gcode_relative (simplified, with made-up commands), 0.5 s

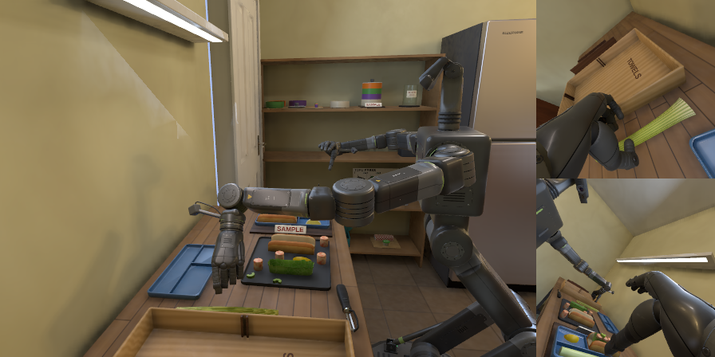R 424 -312 1091, 6 86 -50, 3 50 87, 96, tips 15 -12 123, 21 106 124, 4 106 125, -13 107 122, -28 104 102. L 561 556 934, 4 1 -100, 27 -96 0, 23, tips 17 -21 107, 17 -73 108, 6 -43 75, -10 -40 66, -21 -39 59. Base. Camera 221 1211 1404, 30 -92 -26, -95 -31 -2

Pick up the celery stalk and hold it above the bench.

T2 G91 G1 X1.7 Y1.7 Z-39.9 A-0.1 B0.5 C0.5 S22.8
